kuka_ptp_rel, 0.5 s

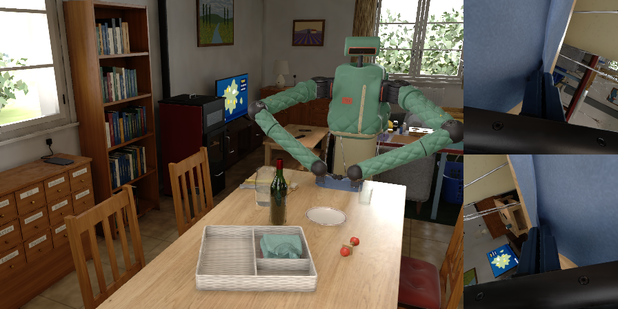R joints 81 31 -117 100 130 -88 -33, 519 -89 21, -86 -4 -52, 52 3 -86, 2. L joints 77 35 -112 102 128 -87 -29, 509 98 19, -85 -4 -52, -52 -2 86, 2. Torso joints 696. Base. Camera 2655 320 811, -87 -40 -30, -42 91 0

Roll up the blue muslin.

R: PTP_REL {A1 0.09, A2 0.14, A3 0.15, A4 0.35, A5 0.17, A6 -0.08, A7 0.24}
R: GRIP(17.2)
L: PTP_REL {A1 -0.04, A2 -0.11, A3 0.05, A4 -0.15, A5 0.04, A6 -0.05, A7 -0.01}
L: GRIP(4.4)
